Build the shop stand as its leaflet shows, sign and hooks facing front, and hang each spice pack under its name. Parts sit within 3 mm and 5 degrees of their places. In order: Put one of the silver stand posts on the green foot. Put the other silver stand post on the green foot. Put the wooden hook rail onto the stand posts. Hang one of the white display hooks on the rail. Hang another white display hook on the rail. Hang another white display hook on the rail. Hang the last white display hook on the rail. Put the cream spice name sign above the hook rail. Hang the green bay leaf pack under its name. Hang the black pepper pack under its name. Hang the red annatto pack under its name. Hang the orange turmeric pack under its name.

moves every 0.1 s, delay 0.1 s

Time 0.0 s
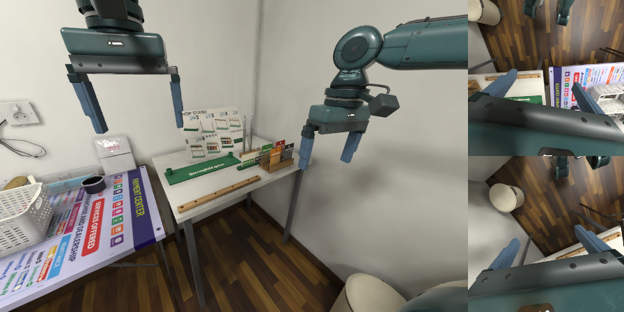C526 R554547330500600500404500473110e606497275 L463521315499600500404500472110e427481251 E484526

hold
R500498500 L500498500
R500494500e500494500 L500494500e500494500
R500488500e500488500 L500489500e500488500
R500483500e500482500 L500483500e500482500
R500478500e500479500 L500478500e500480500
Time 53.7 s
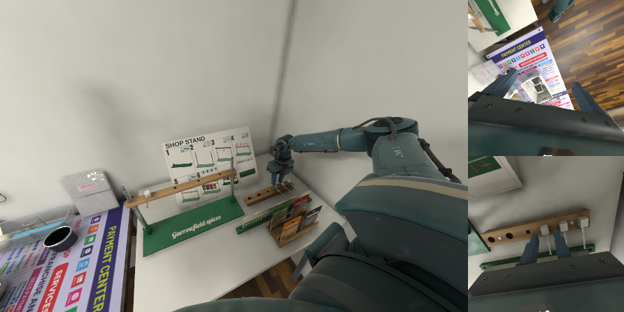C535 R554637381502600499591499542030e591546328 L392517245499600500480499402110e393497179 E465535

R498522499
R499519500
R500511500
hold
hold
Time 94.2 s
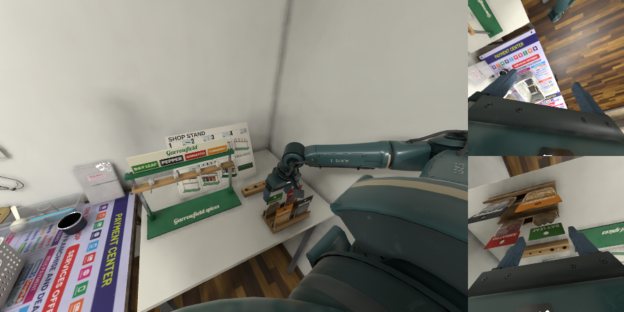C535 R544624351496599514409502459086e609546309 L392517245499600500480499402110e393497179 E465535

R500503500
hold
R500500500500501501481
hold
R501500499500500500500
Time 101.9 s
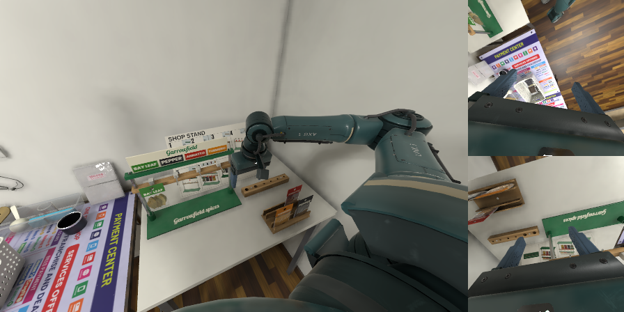C535 R516598345494599516409501459087e591542327 L392517245499600500480499402110e393497179 E465535

R554516503
R554516503
R554516502
R555516503
R555516503e522503456 Le499500500
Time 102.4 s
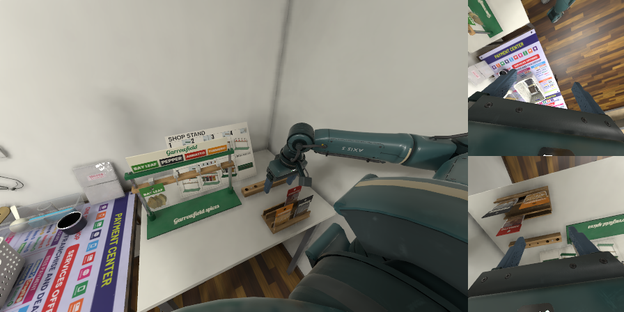C535 R544607346494599514409500459087e612545305 L392517245499600500480499402110e393497179 E465535

R554517503e517503459
R550516503500500499500e513501465
R542514502e507500475
R531509502e504501483
R517505501
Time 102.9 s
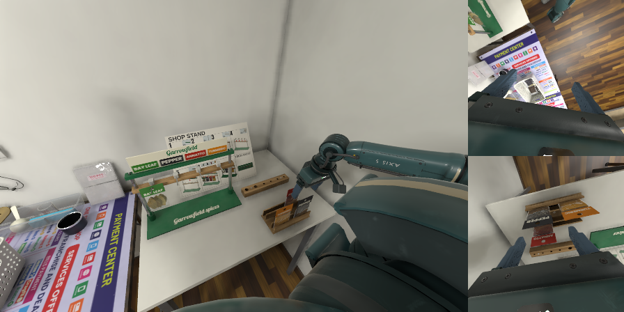C535 R569615347495599513409501459087e620546285 L392517245499600500480499402110e393498179 E465535

hold
hold
hold
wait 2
R499499501
hold
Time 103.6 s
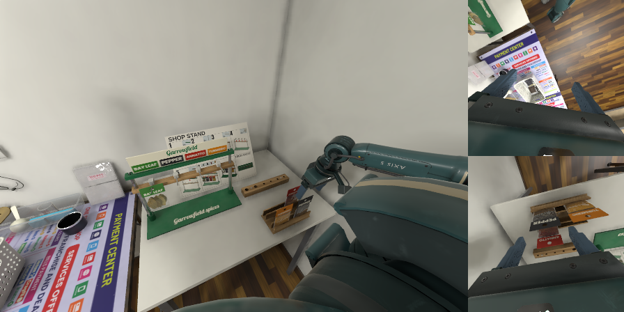C535 R572616347495599514409501459087e621546283 L392517245499600500480499402110e393498179 E465535

hold
hold
R501512500
R502523499500501500500
R502526499
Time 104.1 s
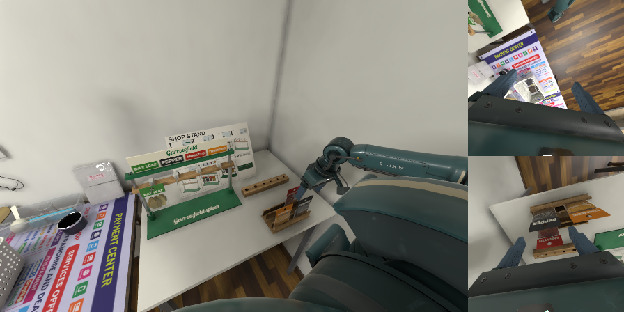C535 R572618347495599514409501459087e621546283 L392517245499600500480499402110e393498179 E465535

R501521500
R500512500
hold
hold
R500500500500500501480
